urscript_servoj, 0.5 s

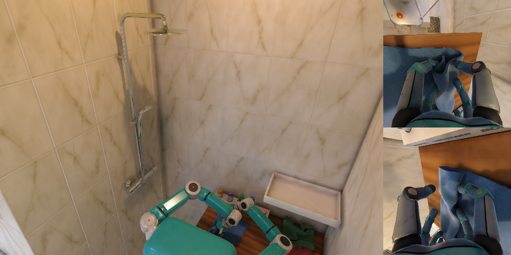R joints 68 38 -52 94 -88 66 16, 490 -12 42, 0 65 -76, -71 -54 -46, 60, tips 0 -37 123, 37 0 123, 0 36 123, -37 0 123. L joints 111 6 -91 84 -72 102 -129, 344 -7 37, 1 52 -85, -71 61 36, 40, tips 0 28 123, 25 0 123, 0 -25 123, -26 0 123. Torso joints 332. Base. Camera -615 -357 1357, 77 42 -49, 47 -88 0
servoj([1.1926, 0.6563, -0.9070, 1.6361, -1.5374, 1.1584, 0.2799]) # right
rq_move(133) # right
set_thumb([0.000, -0.037, 0.123]) # right
set_index([0.037, 0.000, 0.123]) # right
set_middle([0.000, 0.036, 0.123]) # right
set_ring([-0.037, 0.000, 0.123]) # right
servoj([1.9349, 0.1063, -1.5813, 1.4615, -1.2627, 1.7831, -2.2562]) # left
rq_move(175) # left
set_thumb([0.000, 0.028, 0.123]) # left
set_index([0.025, 0.000, 0.123]) # left
set_middle([0.000, -0.025, 0.123]) # left
set_ring([-0.026, 0.000, 0.123]) # left
set_torso([0.332])
set_base([0.000, 0.000, 0.0000])

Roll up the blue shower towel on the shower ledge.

servoj([1.4117, 0.6126, -1.0049, 1.5662, -1.5538, 1.3924, 0.4069]) # right
rq_move(123) # right
set_thumb([0.000, -0.040, 0.123]) # right
set_index([0.040, 0.000, 0.123]) # right
set_middle([0.000, 0.040, 0.123]) # right
set_ring([-0.040, 0.000, 0.123]) # right
servoj([1.9591, 0.2707, -1.4997, 1.6413, -1.2627, 1.6089, -2.2186]) # left
rq_move(122) # left
set_thumb([0.000, 0.039, 0.123]) # left
set_index([0.040, 0.000, 0.123]) # left
set_middle([0.000, -0.040, 0.123]) # left
set_ring([-0.039, 0.000, 0.123]) # left
set_torso([0.330])
